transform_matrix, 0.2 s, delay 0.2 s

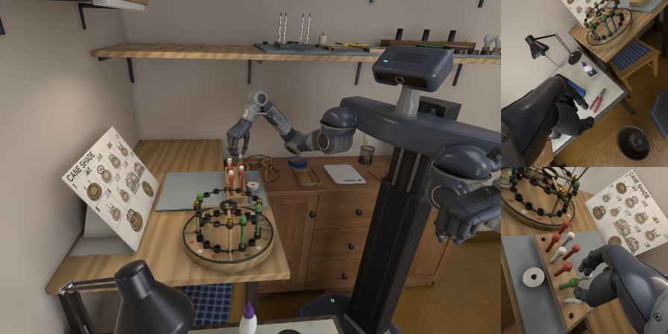R 336 -476 152, 0 0 -100, 97 26 0, 28, tips 15 25 124, 23 68 125, 7 68 126, -10 40 66, -22 39 59. L 248 299 232, 0 -1 -100, -82 57 0, 7, tips 15 -31 125, 15 -62 125, 6 -44 74, -10 -41 66, -21 -39 59. Base. Camera 892 497 639, -48 -76 -44, -85 52 3
right matrix: -0.258 0.966 0.001 0.336 0.966 0.258 -0.001 -0.476 -0.001 0.001 -1.000 0.152; gripper: 0.028; thumb: 0.015 0.025 0.124; index: 0.023 0.068 0.125; middle: 0.007 0.068 0.126; ring: -0.010 0.040 0.066; little: -0.022 0.039 0.059
left matrix: -0.574 -0.819 -0.001 0.248 -0.819 0.574 -0.006 0.299 0.005 -0.003 -1.000 0.232; gripper: 0.007; thumb: 0.015 -0.031 0.125; index: 0.015 -0.062 0.125; middle: 0.006 -0.044 0.074; ring: -0.010 -0.041 0.066; little: -0.021 -0.039 0.059
base: 0.000 0.000 0.000

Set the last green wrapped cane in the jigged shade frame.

right matrix: -0.262 0.965 0.000 0.335 0.965 0.262 0.000 -0.475 0.000 0.000 -1.000 0.127; thumb: 0.014 0.026 0.124; ring: -0.010 0.040 0.065; little: -0.021 0.039 0.059
left thumb: 0.015 -0.032 0.125; index: 0.015 -0.063 0.125; middle: 0.006 -0.044 0.075
